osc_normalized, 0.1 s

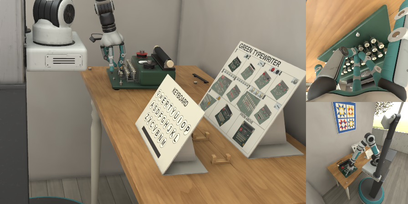R 350 295 73, 26 -1 -97, 96 -7 26, 6, tips 0 -10 147, 113 -37 129, 7 9 147, -7 9 147, -111 -36 131. Base. Camera -42 -1616 580, 27 91 -33, 96 -26 7

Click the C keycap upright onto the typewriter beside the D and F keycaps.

[0.000, 0.000, 0.000, 0.000, 0.000, 0.000, 0.94, 0.000, 0.000, 0.000, 0.000, 0.000, 0.000, 0.000, 0.000, 0.000, 0.000, 0.000, 0.000, 0.000, 0.000, 0.000, 0.000, 0.000, 0.000]
